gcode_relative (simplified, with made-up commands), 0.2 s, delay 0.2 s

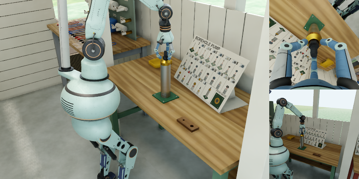R 275 -252 270, 0 0 -100, 13 99 0, 40, tips 0 -28 147, 24 14 146, -24 14 147. Base. Camera -880 -1169 880, 61 62 -49, 69 -72 -6

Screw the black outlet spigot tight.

G91 G1 X0.1 Y0.0 Z0.4 A0.0 B0.0 C0.0 S38.5
M100 (thumb) 0.0 2.5 0.0
M100 (index) -1.9 -1.0 0.0
M100 (middle) 2.0 -1.5 0.0
